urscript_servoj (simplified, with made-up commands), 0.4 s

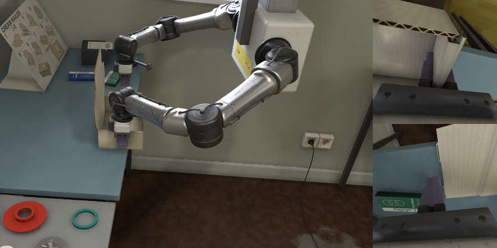R joints 57 38 -65 99 65 -97 61, 523 -192 39, 0 0 -100, 11 99 0, 0. L joints 74 39 -89 91 77 -81 46, 558 210 32, 0 0 -100, 11 99 0, 9. Torso joints 265. Base. Camera 642 1431 965, -20 -80 -57, -98 18 10
right: servoj([1.0030, 0.6575, -1.1422, 1.7354, 1.1408, -1.6927, 1.0640])
right: rq_move(255)
left: servoj([1.2986, 0.6835, -1.5524, 1.5901, 1.3526, -1.4200, 0.8093])
left: rq_move(230)
set_torso([0.265])
set_base([0.000, 0.000, 0.0000])

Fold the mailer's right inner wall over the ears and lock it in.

right: servoj([0.9940, 0.6572, -1.1451, 1.7334, 1.1331, -1.6838, 1.0626])
right: rq_move(248)
left: servoj([1.2982, 0.6837, -1.5524, 1.5910, 1.3522, -1.4200, 0.8096])
left: rq_move(233)
set_base([0.000, 0.000, -0.0001])
